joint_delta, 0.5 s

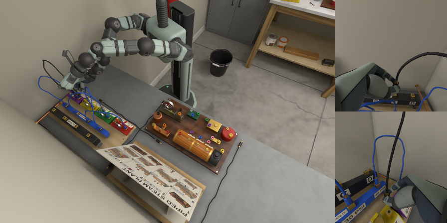R joints 121 -12 35 65 47 7 67, 719 -22 126, 64 41 -65, 54 -84 1, 2, tips 12 30 105, 13 51 106, 5 38 52, -8 36 47. L joints 129 2 43 42 37 -19 30, 759 80 327, 50 -60 -62, -76 -65 1, 3, tips 13 -28 104, 13 -50 105, 6 -38 52, -9 -36 47. Torso joints 651. Base. Camera 669 870 994, -29 -43 -86, -78 62 -5

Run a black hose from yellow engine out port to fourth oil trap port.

R470494489490498505497498t502514495i502486495m500500500r500500500 L502501501503501502501497t501491497i501509497m500500500r500500500 B500500500
